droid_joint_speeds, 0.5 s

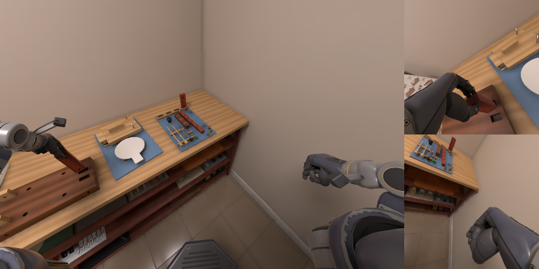R joints 107 42 -53 129 65 -105 -7, 303 -389 198, -1 0 -100, 100 1 -1, 0, tips 21 44 80, 17 48 124, 6 44 75, -10 40 66, -22 38 59. L joints 82 74 -72 89 49 -79 41, 485 530 194, 0 0 -100, -77 -64 -1, 15, tips 15 -31 124, 23 -60 125, 6 -61 125, -10 -43 56, -22 -41 51. Torso joints 625. Base. Camera 112 -6 638, 70 -6 -72, -9 -100 0

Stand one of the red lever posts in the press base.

[0.00, 0.00, 0.00, 0.00, 0.00, 0.00, 0.00, 1.00, 0.000, 0.000, 0.000, 0.000, 0.000, 0.000, 0.000, 0.000, 0.000, 0.000, 0.000, 0.000, 0.000, 0.000, 0.000, 0.20, -0.12, -0.04, 0.13, 0.09, 0.13, -0.31, 1.00, 0.002, -0.001, -0.002, 0.000, 0.000, 0.000, 0.000, 0.000, 0.000, 0.000, 0.000, 0.000, 0.000, 0.000, 0.000, 0.000, 0.000, 0.000, 0.000]
